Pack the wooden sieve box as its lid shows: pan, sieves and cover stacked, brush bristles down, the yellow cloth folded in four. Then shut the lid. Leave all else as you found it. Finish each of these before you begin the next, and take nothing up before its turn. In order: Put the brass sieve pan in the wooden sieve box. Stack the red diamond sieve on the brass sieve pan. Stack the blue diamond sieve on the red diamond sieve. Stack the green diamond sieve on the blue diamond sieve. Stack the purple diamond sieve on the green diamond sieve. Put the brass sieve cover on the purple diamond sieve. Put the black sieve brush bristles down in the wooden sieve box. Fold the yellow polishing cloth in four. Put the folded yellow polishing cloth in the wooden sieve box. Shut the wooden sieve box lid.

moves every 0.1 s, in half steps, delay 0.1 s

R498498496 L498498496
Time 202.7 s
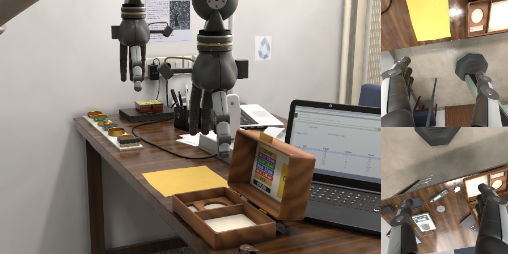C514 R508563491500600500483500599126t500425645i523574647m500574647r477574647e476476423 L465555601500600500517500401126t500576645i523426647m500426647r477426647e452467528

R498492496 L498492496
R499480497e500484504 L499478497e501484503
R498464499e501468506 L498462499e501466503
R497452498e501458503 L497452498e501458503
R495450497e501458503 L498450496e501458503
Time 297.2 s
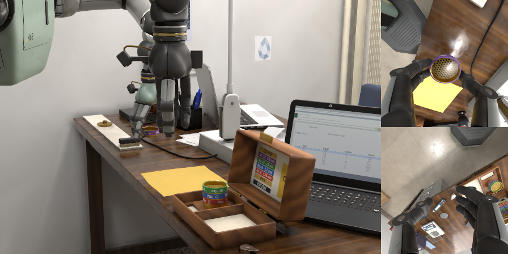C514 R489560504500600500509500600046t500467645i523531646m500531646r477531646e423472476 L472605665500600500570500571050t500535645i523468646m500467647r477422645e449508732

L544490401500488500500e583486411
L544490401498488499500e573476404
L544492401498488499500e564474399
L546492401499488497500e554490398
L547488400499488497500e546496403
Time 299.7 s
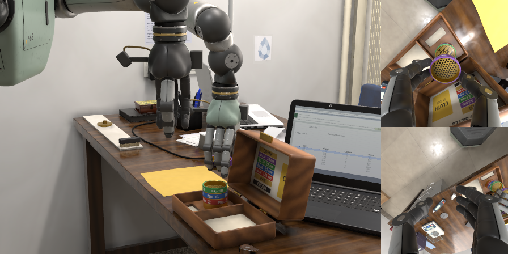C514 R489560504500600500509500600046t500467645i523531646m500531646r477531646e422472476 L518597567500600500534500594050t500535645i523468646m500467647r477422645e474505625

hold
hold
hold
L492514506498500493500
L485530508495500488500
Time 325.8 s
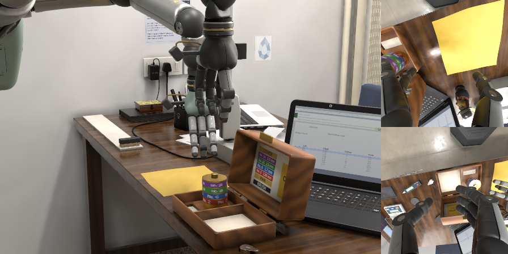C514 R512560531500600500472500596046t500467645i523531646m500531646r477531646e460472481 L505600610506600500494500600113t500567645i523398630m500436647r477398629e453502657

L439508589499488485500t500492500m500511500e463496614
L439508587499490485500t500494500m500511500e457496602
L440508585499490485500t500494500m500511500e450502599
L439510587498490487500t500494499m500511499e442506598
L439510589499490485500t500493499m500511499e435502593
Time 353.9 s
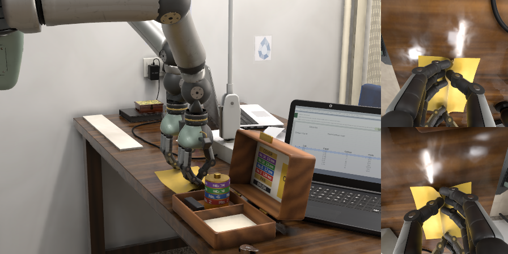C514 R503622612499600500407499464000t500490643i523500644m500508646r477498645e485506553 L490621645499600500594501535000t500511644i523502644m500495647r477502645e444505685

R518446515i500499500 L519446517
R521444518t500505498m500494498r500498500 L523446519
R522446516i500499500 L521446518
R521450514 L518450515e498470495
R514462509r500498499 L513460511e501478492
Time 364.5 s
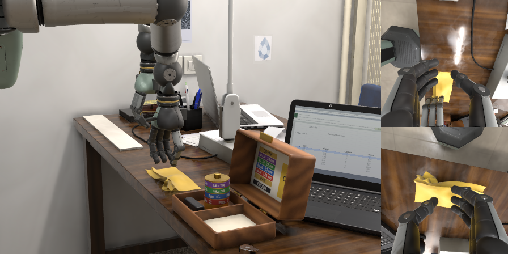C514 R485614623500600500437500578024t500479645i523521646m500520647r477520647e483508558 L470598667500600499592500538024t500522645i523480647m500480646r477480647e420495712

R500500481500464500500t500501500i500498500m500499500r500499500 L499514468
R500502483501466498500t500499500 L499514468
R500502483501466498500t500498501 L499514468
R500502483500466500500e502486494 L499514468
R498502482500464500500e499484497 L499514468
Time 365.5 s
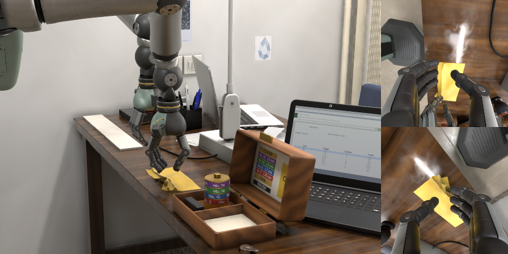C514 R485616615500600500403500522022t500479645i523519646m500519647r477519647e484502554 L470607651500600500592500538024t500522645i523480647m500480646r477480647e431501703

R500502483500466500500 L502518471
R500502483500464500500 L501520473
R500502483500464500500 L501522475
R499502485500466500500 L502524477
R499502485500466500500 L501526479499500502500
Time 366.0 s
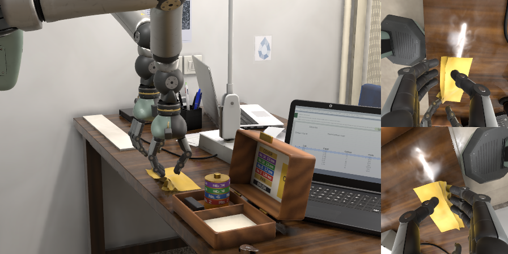C514 R485617611499600500401499489022t500479645i523519646m500519647r477519647e485499552 L471612644500600499592500538024t500522645i523480647m500480646r477480647e436505698

R500502483500466500500 L502522484
R498500487500474500500 L501512490
R499500491500482500500
hold
hold
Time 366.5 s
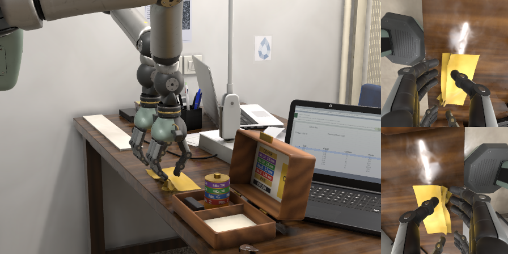C514 R486617607499600499407499462022t500479645i523519646m500519647r477519647e485497550 L471617640499600499592501538024t500522645i523480647m500480646r477480647e438509695

R498498499
hold
R499502497 L498502499
R499518496 L498514499
R501536492 L498526499
R500538494e505540498 L498530499
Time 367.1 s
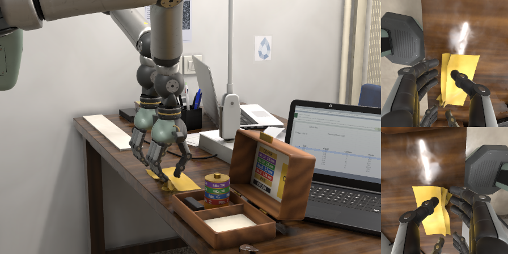C514 R486619607499600499407499462022t500479645i523519646m500519647r477519647e485499550 L471618640499600499592501538024t500522645i523480647m500480646r477480647e438509695

R499528497e507538492 L496530499
R498514499 L498522499
L498518499
hold
L496502499
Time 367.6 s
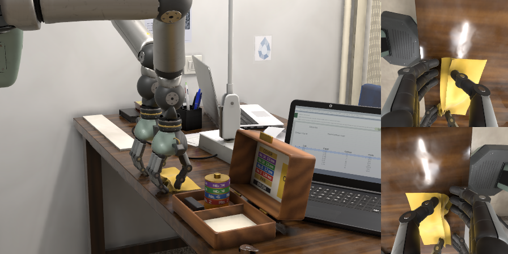C514 R486626606499600499407499462022t500479645i523519646m500519647r477519647e486505550 L472626641499600499592501538024t500521645i523480647m500480646r477480647e439513693

hold
R501498498t500504500i500497500m500497500r500497500 Lt500496500i500504500m500503500r500504500
Rt500506500i500496500m500495500r500495500 Lt500495500i500505500m500505500r500506500
Ri500496500 Lt500495500i500505500
Rt500506500i500495500m500495500r500495500 Lt500495500i500505500m500505500r500506500
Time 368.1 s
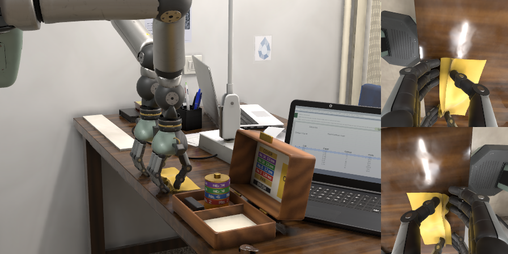C514 R486626606499600499407499462016t500482645i523517646m500516647r477516647e486505550 L472626641500600499592501538018t500519645i523483647m500483646r477484647e439513693

Rt500505500i500495500m500495500r500495500 Lt500495500i500505500m500505500r500505500
Li500505500m500505500
Rt500503499i500499500m500499500r500499500 Lt500499500i500501500m500501500r500501500
Rt500506498i500498499m500497499r500497499 Lt500497499i500502499m500502499r500503499
Rt500509496i500496498m500496498r500496498 Lt500493498i500503499m500503499r500505499
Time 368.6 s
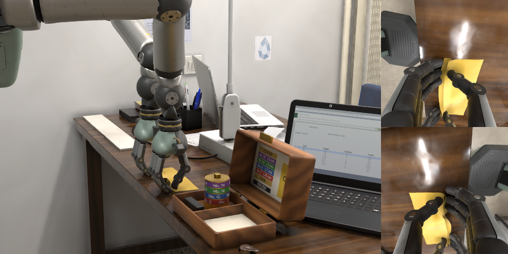C514 R486626606499600499407499462005t500488645i523512646m500511647r477511647e486505550 L472626641499600499592501538009t500514645i523488647m500487647r477489647e439513693

Ri500496499 Lt500491497i500504499m500504499r500506498
Rr500497499 Li500504499m500504499
Li500503499r500503499
Rt500504499 Lt500497499i500503499m500503499r500502499
Rt500503499
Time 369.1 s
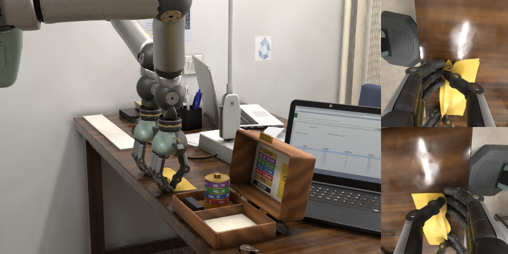C514 R486626606499600499407499462000t500493643i523508645m500511646r477507645e486505550 L471626640499600499592501538000t500507642i523493645m500491646r477495645e439514693

Ri500501500m500497499 Lt500499500i500501500r500501500
Rt500502499 Lt500501501i500500501m500501500r500500501
Rt500501500m500497500r500501501 Li500499501r500499501
hold
R498498499 Lr500500501
R498488499 L500488500
R498476499 L500476500
R498468499t500502499r500499500 L496468499r500501499
R497464497 L496462499i500501500r500501499
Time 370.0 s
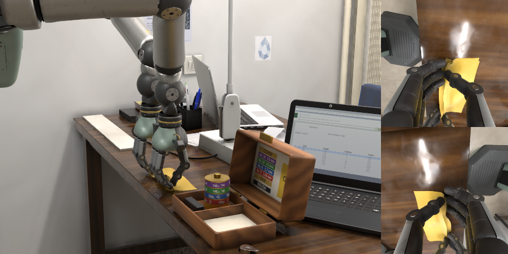C514 R486622606499600499407499463001t500492644i523509645m500510647r477508646e486504549 L471623641499600499592501538000t500508643i523493646m500491646r477495647e439512694

R495456496 L496456499
R493452495 L492452497
R493448495 L492448497t500503502i500499501m500499501r500498501
R493450495 L492448497t500500502i500502501m500502501r500500501
R496454494 L494454500t500498502m500504501
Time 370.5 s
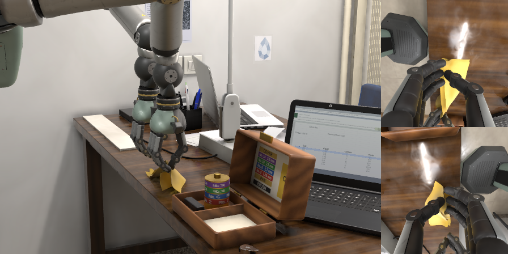C514 R485610605499600500407499463001t500492644i523509645m500510647r477507646e485496546 L470611640499600499592501538000t500508644i523494646m500491646r477495646e437506696

R495460496 L494462500m500505500
R497474497 L496474499t500498499i500502499m500502499r500501499
Lt500496498i500502499m500503498r500502499
R498498499
hold
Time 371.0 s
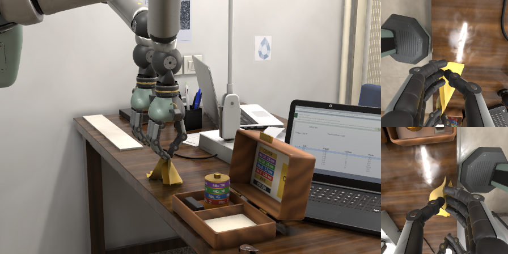C514 R484604605499600499407499463001t500492644i523509645m500510647r477507646e485491543 L469604640499600499592501538000t500507645i523497646m500492647r477497646e436501698

Li500501500r500501500
hold
hold
hold
hold
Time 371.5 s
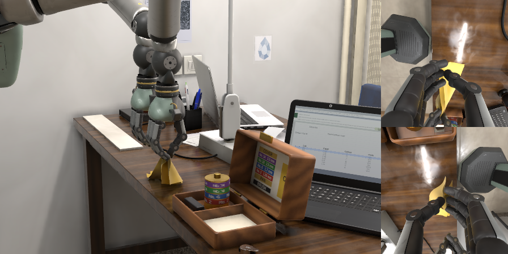C514 R484604605499600499407499463001t500492644i523509645m500510647r477507646e485491543 L469604640499600499592501538000t500507645i523498646m500492647r477498646e436501698

hold
L498510493t500498499i500499500m500502499r500499500
L500522487t500504500i500493501m500497500r500492501
L499528485t500512500i500485501m500490500r500485501
L499530485t500515501i500483501m500488500r500483501
L499530485t500513500i500487500
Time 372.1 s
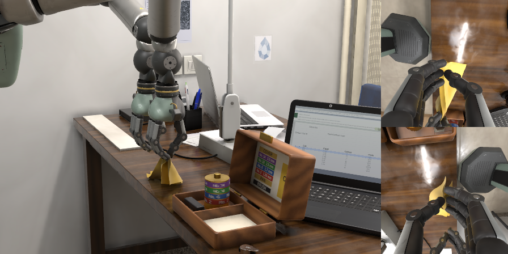C514 R484604605499600499407499463001t500492644i523509645m500510647r477507646e485491543 L470608638499600499592501538002t500510645i523492647m500490647r477492646e437504696

L501528485501500498500t500508500
L498528487
L498522487
L499514491
hold
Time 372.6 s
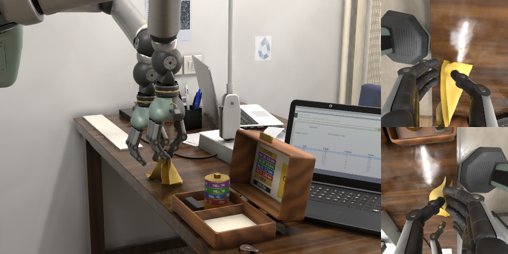C514 R484604605499600499407499463001t500492644i523509645m500510647r477507646e485491543 L470616635499600500592501538024t500522645i523480647m500480647r477480647e440509692

hold
hold
L502516494
L505532491
L503536491
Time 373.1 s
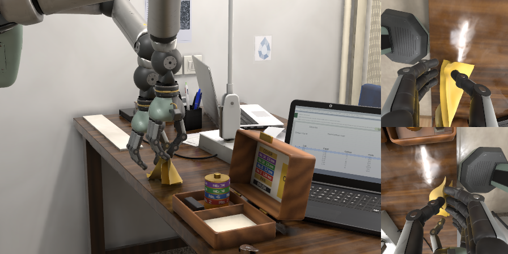C514 R484604605499600499407499463001t500492644i523509645m500510647r477507646e485491543 L470619634499600499593501538025t500522645i523479647m500480647r477480647e441511691

L502530494
L499524496
L499518497
L498510499
hold
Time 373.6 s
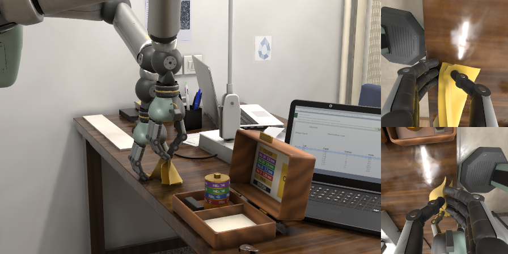C514 R484604605499600499407499463001t500492644i523509645m500510647r477507646e485491543 L471626633500600500592500538024t500521644i523479647m500480647r477480647e442516688

hold
Lt500498501i500504500m500504500r500504500
Lt500496501i500505500m500505500r500505500
Li500505500m500505500r500505500
Lt500496500i500505500m500506500r500506500
Lt500495500i500505500m500505500r500505500
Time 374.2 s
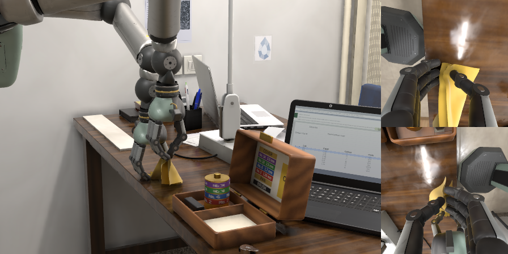C514 R484604605499600499407499463001t500492644i523509645m500510647r477507646e485491543 L472626633500600500592500538017t500519645i523484647m500484647r477484647e442516689

Li500505500m500505500r500506500
Lt500496500i500505500m500506500r500506500
Lt500496501i500505500m500506500r500506500
Lt500496501i500505500m500506500r500506500
Lt500501501i500505500m500506500r500506500
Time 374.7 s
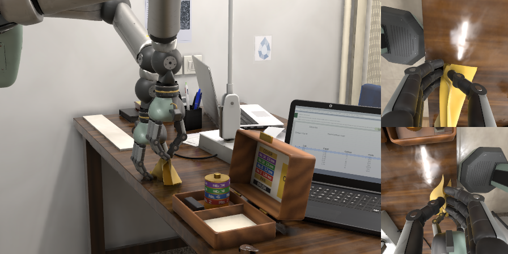C514 R484604605499600499407499463001t500492644i523509645m500510647r477507646e485491543 L472626633500600500592500538007t500515645i523490647m500490647r477491647e442516689

Lt500501500i500506500m500507499r500506500
Li500506500m500507500r500506500
Li500506500
Lt500496499i500501499m500502499r500502499
Lt500492498i500502498m500503498r500503498
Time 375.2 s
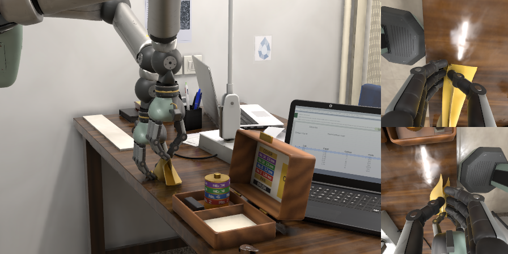C514 R484604605499600499407499463001t500492644i523509645m500510647r477507646e485491543 L471626633500600500593500538000t500515645i523498647m500497648r477499647e442516689

Lt500488496i500502498m500505497r500503497
Lr500503498
Lt500491497
hold
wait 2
L494490500
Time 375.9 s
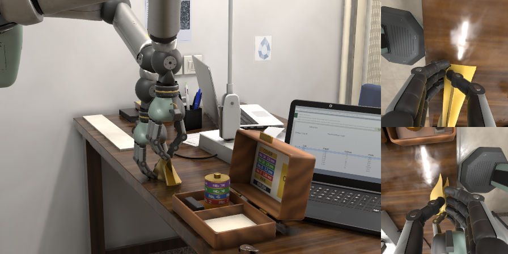C514 R484604605499600499407499463001t500492644i523509645m500510647r477507646e485491543 L472626633500600500592500538000t500512645i523500645m500496647r477502645e442516689

L494476500
L496462505e501472503
L497456509t500492497
L497454516
L495450520
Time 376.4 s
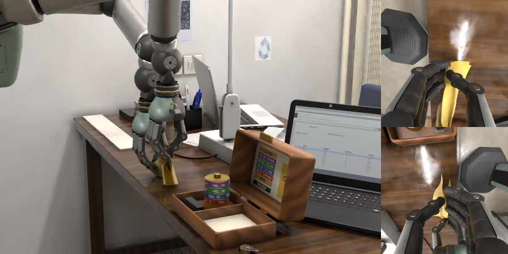C514 R484604605499600499407499463001t500492644i523509645m500510647r477507646e485491543 L471618634500600499592500538000t500511645i523500645m500495648r477503645e441511690

L494448523
L492452523
L493454519
L494460517
L497478509
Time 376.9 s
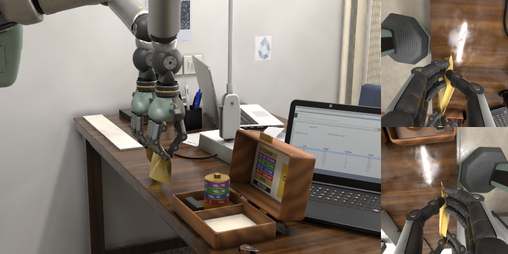C514 R484604605499600499407499463001t500492644i523509645m500510647r477507646e485491543 L470605640500600499592500538000t500511645i523500645m500495648r477503645e437502697

hold
L498498499
L498498499
hold
hold
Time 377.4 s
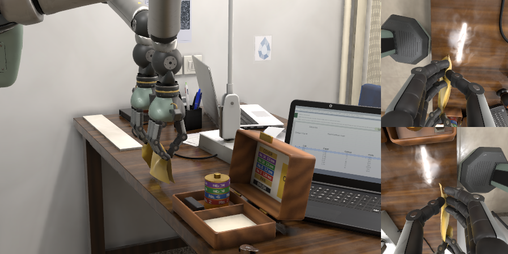C514 R484604605499600499407499463001t500492644i523509645m500510647r477507646e485491543 L469603641499600499592501538000t500511645i523500645m500495648r477503645e435501698

hold
hold
hold
hold
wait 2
R496506501497500508500 L496506501497500508500
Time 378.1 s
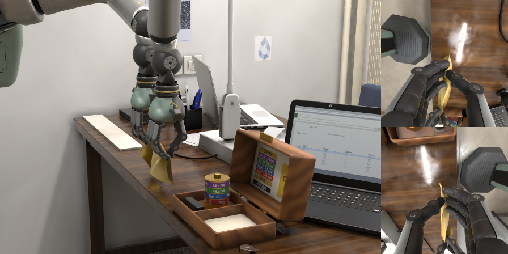C514 R484604605499600499407499463001t500492644i523509645m500510647r477507646e485491543 L469603641499600499592501538000t500511645i523500645m500495648r477503645e435501698

R493514502495500515500 L492512504493500514500
R490522505494500523500 L489520507488500521500
R487526508492500529500 L488524509484500526500
R489526507491500531500 L490526509484498528500
R495522507493500525500 L497522509487498523500
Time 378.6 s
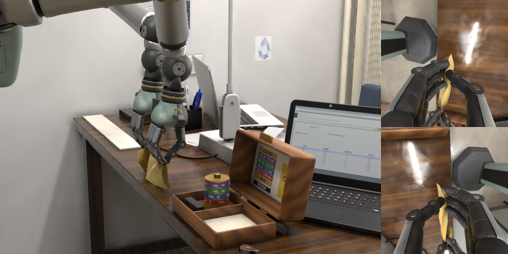C514 R482609606480598494409479463001t500492644i523509645m500510647r477507646e485498550 L467608642482598490591521537000t500511645i523500645m500495648r477503645e435506699

R507520509498500516500 L507518511493500514500
R519518511502502507500 L519516511496500505500
R528516512 L528516512496500499500
R531514513502500501500 L531514513
R534512512504500501500 L531512513498498499500i500501500
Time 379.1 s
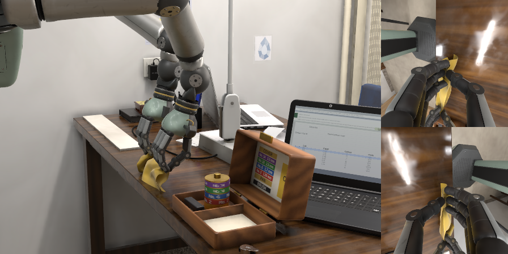C514 R485614609469595493412469464001t500492644i523509645m500510647r477507646e484503555 L471613645473595484588531536000t500511645i523500645m500495648r477503645e437509696

R528510510 L526510511498498499500
R516506503 L515506505
R502500501
L498498499r500501500
hold
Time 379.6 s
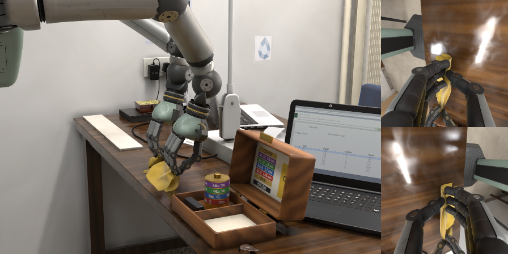C514 R491616612469595494412469464001t500492644i523509645m500510647r477507646e483506559 L477615648474595482588531536000t500511645i523501645m500495648r477503645e439511694

hold
hold
hold
R509506503 L508504503
R521512507 L519512507
R524516509 L526516509t500492497
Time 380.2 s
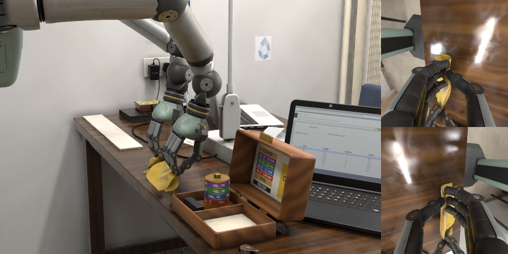C514 R492616612469595495412469464001t500492644i523509645m500510647r477507646e483506560 L478616648474595482588531536000t500511645i523501645m500495648r477503645e439511693

R524516509 L526516509
R524516509e486534533 L524516509
R524518509500502500500 L524516511m500509497
R521518507 L523516508
R517514506 L519514507
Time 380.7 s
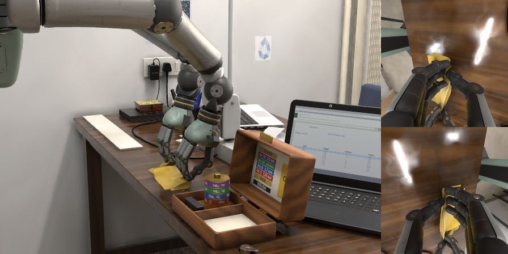C514 R500621615469595495412469464001t500492644i523509645m500510647r477507646e480513568 L485621651474595482588531536000t500511645i523501645m500494648r477503645e443515687

R509508503t500498500i500502501m500500499r500503500 L509508503t500496498i500496501m500503498r500495501
Rt500492501i500507501m500505500r500508501 Lt500504499i500487501m500494498r500485502
Rt500488501i500510501m500508500r500511501 Lt500509500i500482501m500488498r500483501
Rt500489501m500508500 Lt500511501i500483501m500487499r500482501
Rr500506500
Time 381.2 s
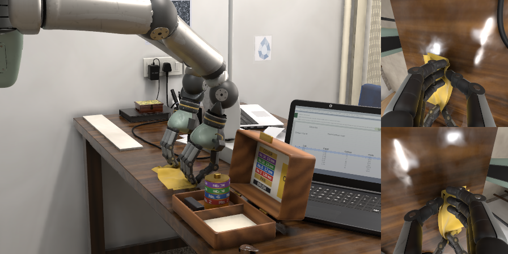C514 R503624616469595495412469464009t500487644i523514646m500514647r477513647e478516572 L488623652474595482588531536004t500513644i523492646m500491646r477493646e444516684

Lt500504500m500495500
Lt500502500
R499496497 L500496500
R511492504502500494500 L511494506502500494500r500499500
R520484509505500487500e501502496 L521486512504500489500e503484503
